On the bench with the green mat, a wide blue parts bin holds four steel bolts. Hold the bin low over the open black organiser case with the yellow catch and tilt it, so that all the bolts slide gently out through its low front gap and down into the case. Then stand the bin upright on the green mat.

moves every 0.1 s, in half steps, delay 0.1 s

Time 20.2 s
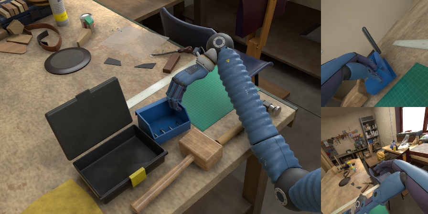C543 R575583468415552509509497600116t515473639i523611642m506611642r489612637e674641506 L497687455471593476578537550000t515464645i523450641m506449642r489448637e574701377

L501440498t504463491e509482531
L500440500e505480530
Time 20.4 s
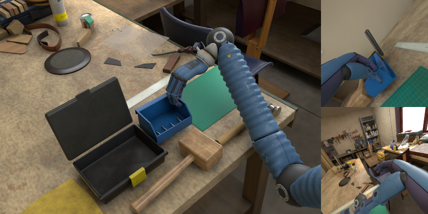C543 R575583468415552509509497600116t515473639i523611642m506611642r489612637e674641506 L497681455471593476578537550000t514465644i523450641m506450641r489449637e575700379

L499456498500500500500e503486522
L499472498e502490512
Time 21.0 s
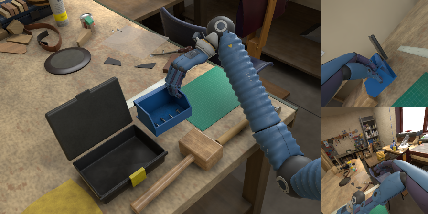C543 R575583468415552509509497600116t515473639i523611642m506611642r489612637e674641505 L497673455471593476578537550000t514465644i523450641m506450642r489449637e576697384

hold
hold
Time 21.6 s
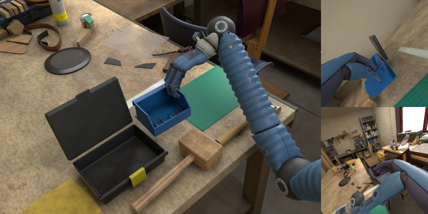C543 R575583468415552509509497600116t515473639i523611642m506611642r489612637e674641505 L496672454470593480579536550000t514465644i523450641m506450642r489449637e576698383

L480454441526506511500e450522440
L476450434531508514500e453524435
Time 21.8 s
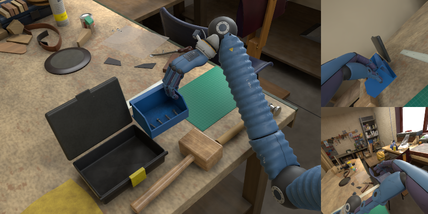C543 R575583468415552509509497600116t515473639i523611642m506611642r489612637e674641506 L494668449466593489578535552000t515465644i521449641m506450641r489449637e572700378

L475452432534508515500e475526439
L473454433534506515500i499521489m500511494r500501500e495526447
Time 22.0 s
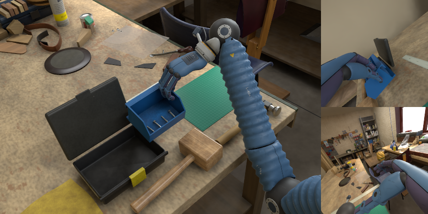C543 R575583468415552509509497600116t515473639i523611642m506611642r489612637e674641506 L491663442461592501578532553000t515464644i520449642m506451641r489451636e566703370

L472458435534506515500e502526451
L470466436534506515500e505528448
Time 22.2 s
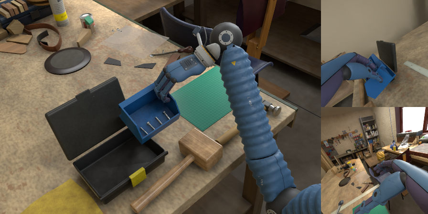C543 R575583468415552509509497600116t515473639i523611642m506611642r489612637e674641506 L488658436457589514578529556000t516465645i525450642m506451641r489450637e566705365

L468474436534506515500t503462491i492516491r501505498e508528445
L467476439534506515500e512528442
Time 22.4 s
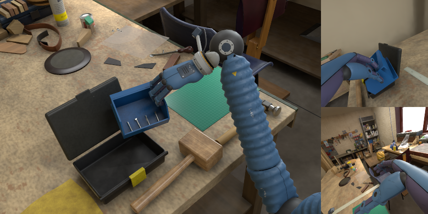C543 R575583468415552509509497600116t515473639i523611642m506611642r489612637e674641506 L484655430453584527578526557000t516466645i528453641m507450641r489447638e566709359

L466486441534506515500e493526421
L464494444534504517500t504462491i495520489r500502499e466524389
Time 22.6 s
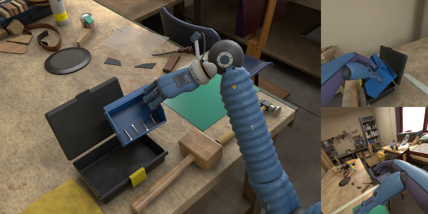C543 R575583468415552509509497600116t515473639i523611642m506611642r489612637e674641506 L480653425450577538578522558000t516465644i523449642m507451641r490451637e568711353

L459506448534504517500e455520365
L456516453536504514500e473516368
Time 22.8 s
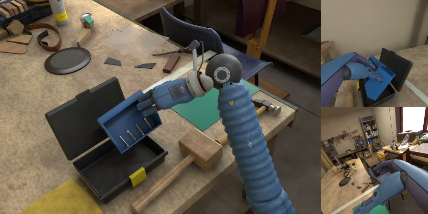C543 R575583468415552509509497600116t515473639i523611642m506611642r489612637e674641506 L476652420446569549578519560000t516464644i517449641m506452640r490452636e564714342

L458522456536504514500t504464492m500509496r500502499e509520391
L463526459534502517500e537524416
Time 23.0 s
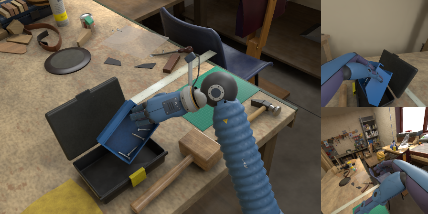C543 R575583468415552509509497600116t515473639i523611642m506611642r489612637e675641506 L471654415443559558578515561000t516464644i516448642m505453640r490452636e561716327

L466530464534500517500t502464492i503522489e551526432
L470530469534498517500e545520434
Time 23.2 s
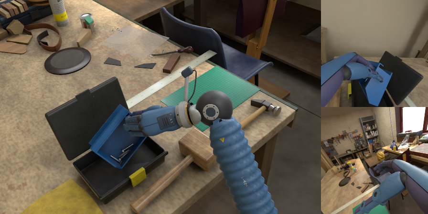C543 R575583468415552509509497600116t515473639i523611642m506611642r489612637e675641505 L466657412441547565578511562000t516464644i516448642m505453640r490454635e564718318

L477532478532496517500e541516444
L485534484530494516500t501465491i502524487r500501500e551518468
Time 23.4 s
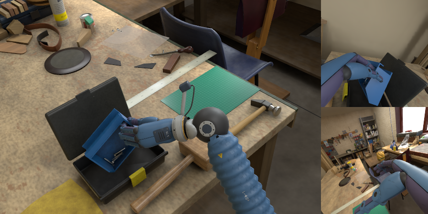C543 R575583468415552509509497600116t515473639i523611642m506611642r489612637e675641506 L463660409438535570577508564000t516463644i516448642m505452640r490454635e569720311

L493530490529494512500e546514480
L498526494524494511500t499465492m500508496e528508477
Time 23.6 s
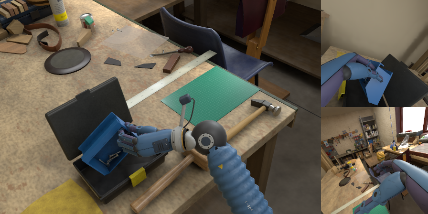C543 R574583468415552509509497600116t515473639i523611642m506611642r489612637e675641506 L461663408435524572575504566000t517464644i521448642m506453640r490455635e574722306

L501520496522492510500i495520489r500502499e524506484
L501518496519494509500i494517490r500505498e519504488
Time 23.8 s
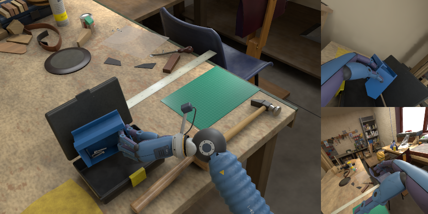C543 R575583468415552509509497600116t515473639i523611642m506611642r489612637e674641506 L461666407433515572573501568000t517465644i525450641m506452641r490452637e577723304

L503512495517494509500e507500481
L504508493517494509500i495520489e508502485
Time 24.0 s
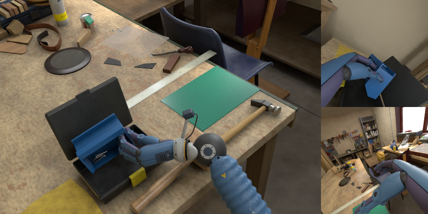C543 R575583468415552509509497600116t515473639i523611642m506611642r489612637e675641506 L461667407431508572572498570000t517464645i523448642m506452641r489454636e580724302

L505506490517494507500e509502489
L505502490517494507500i497522488e499498484
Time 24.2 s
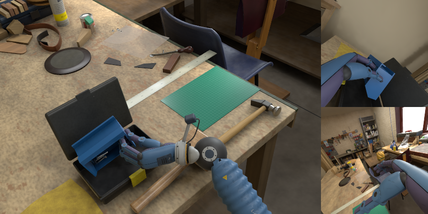C543 R575583468415552509509497600116t515473639i523611642m506611642r489612637e675641506 L461668406429501570570496571000t516463645i519447642m506452641r489455636e580724300

L507496489519494507500t499467492i501525487r500501500e501500489
L508494491519496507500
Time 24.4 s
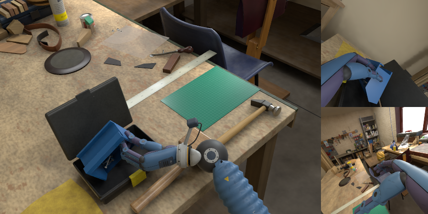C543 R575583468415552509509497600116t515473639i523611642m506611642r489612637e675641506 L461668405427495569569493572000t516463645i517447642m505452641r490457635e580724298

L508492491517496507500
L506488492517494507500t498466492r500502500
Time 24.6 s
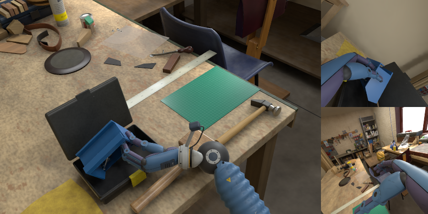C543 R575583468415552509509497600116t515473639i523611642m506611642r489612637e675641506 L462668404427489567568489573000t516463644i519447642m505452641r489456635e582724298

L508484491519494509500
L508480491519494509500
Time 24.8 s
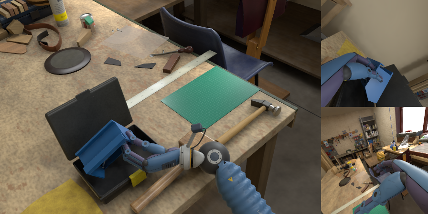C543 R575583468415552509509497600116t515473639i523611642m506611642r489612637e674641506 L462666403426483564567486573000t516463644i519447642m505452641r489457636e585725300

L507478489519494509500e517504522
L508478491519494509500e515502523
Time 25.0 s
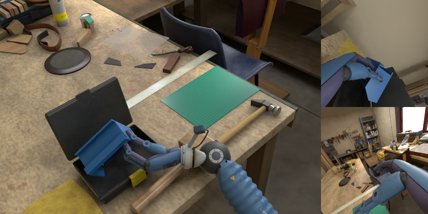C543 R575583468415552509509497600116t515473639i523611642m506611642r489612637e674641506 L463664402425476561566483574000t516463645i519447642m505452641r489457636e588726303

L506482494514494506500t497466492r500501500e512502519
L503486495509496503500e507500517
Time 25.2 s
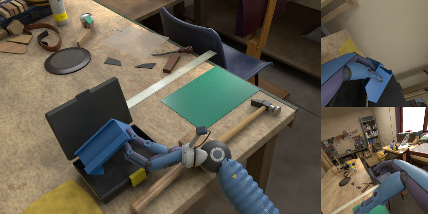C543 R575583468415552509509497600116t515473639i523611642m506611642r489612637e674641506 L464662401424470558564480574000t516463645i519447642m505452641r489457636e590726305

L501490498505498503500
Lt496467491r501500500
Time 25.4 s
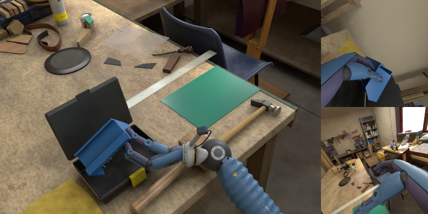C543 R575583468415552509509497600116t515473639i523611642m506611642r489612637e675641505 L464661400424468556564478574000t515463645i519447642m505452641r489457637e591726307

hold
hold
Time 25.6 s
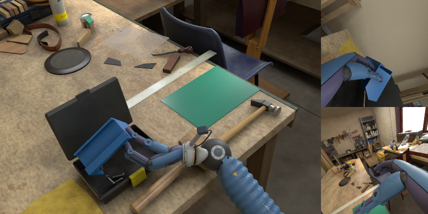C543 R575583468415552509509497600116t515473639i523611642m506611642r489612637e675641506 L464661401424467556564478574000t515463645i519447642m505452641r490456637e591726307

Lr500503498
Lr500504497
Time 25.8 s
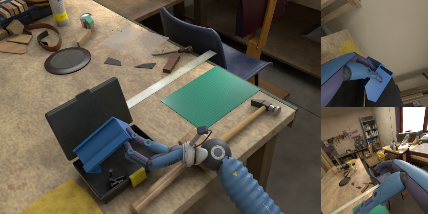C543 R575583468415552509509497600116t515473639i523611642m506611642r489612637e675641505 L464661401424467556564478574000t515463644i519447642m505452641r490456637e591726307

L502496499
L504496501
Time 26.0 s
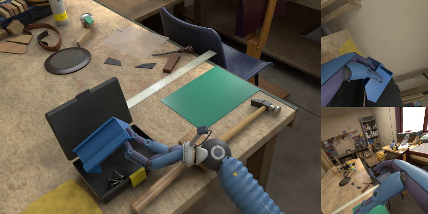C543 R575583468415552509509497600116t515473639i523611642m506611642r489612637e675641506 L464661401424467556564478574000t515464644i519447642m505452641r490456636e591726307

hold
hold
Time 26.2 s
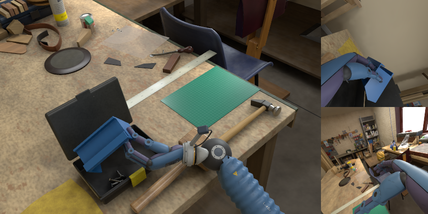C543 R575583468415552509509497600116t515473639i523611642m506611642r489612637e675641506 L464661401424467556564478574000t515464644i519447642m505452641r490456636e591726307

L500496500498502499500
L500496500493504498500
